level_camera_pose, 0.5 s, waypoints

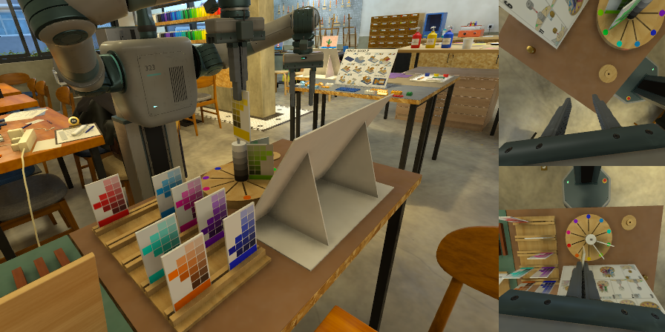R -31 139 701, -1 100 1, 82 1 58, 3. L 174 242 1019, 0 100 0, -100 0 0, 52. Base. Camera 431, -2 43 90, 100 6 0
R492535425499600501582501558003 L543560505500600500400500500052 B500500500

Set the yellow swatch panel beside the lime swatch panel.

R500556431500600500570500571000
